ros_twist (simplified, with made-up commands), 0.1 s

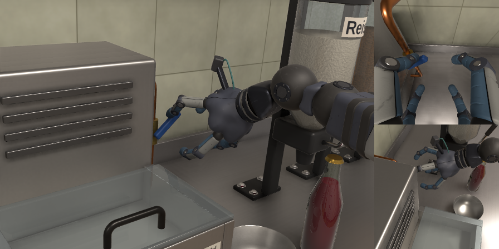R 509 -78 203, 83 6 -56, -35 -73 -59, 91, tips 0 -57 146, 51 0 147, 0 51 147, -51 0 147. Camera -94 446 512, 72 -60 -35, -62 -78 7

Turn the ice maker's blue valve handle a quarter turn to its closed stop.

twist: {linear: {x: -0.007, y: -0.013, z: -0.044}, angular: {x: 0.00, y: 0.01, z: -0.11}}
gripper: {position: 0.073}
thumb: {thumb_x: 0.000, thumb_y: 0.013, thumb_z: -0.001}
index: {index_x: 0.000, index_y: 0.000, index_z: 0.000}
middle: {middle_x: 0.000, middle_y: 0.000, middle_z: 0.000}
ring: {ring_x: 0.000, ring_y: 0.000, ring_z: 0.000}
